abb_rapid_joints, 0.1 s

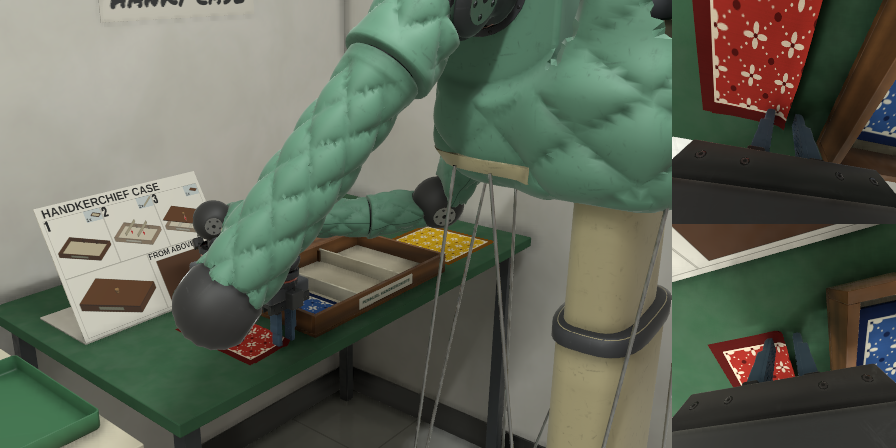R joints 26 -1 -50 75 20 -92 52, 682 159 17, 0 0 -100, -6 -100 0, 26. L joints 16 43 -61 114 34 -83 57, 475 172 16, 0 0 -100, -6 -100 0, 26. Torso joints 945. Base. Camera -465 1204 726, 58 -75 -32, -79 -61 -1
T_ROB_R: MoveAbsJ [26.4,-0.5,-50.2,75.0,19.5,-92.2,51.6], vmax, fine, tool0;
T_ROB_R: g_MoveTo 25.7;
T_ROB_L: MoveAbsJ [16.3,42.6,-61.1,113.6,33.7,-83.3,56.6], vmax, fine, tool0;
T_ROB_L: g_MoveTo 25.7;
Set_torso [945.0];
Set_base [0.0,0.0,0.0];

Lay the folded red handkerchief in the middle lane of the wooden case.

T_ROB_R: MoveAbsJ [26.5,-0.6,-50.2,74.9,19.5,-92.2,51.6], vmax, fine, tool0;
T_ROB_R: g_MoveTo 12.7;
T_ROB_L: MoveAbsJ [16.3,42.7,-61.1,113.6,33.9,-83.3,56.6], vmax, fine, tool0;
T_ROB_L: g_MoveTo 12.7;
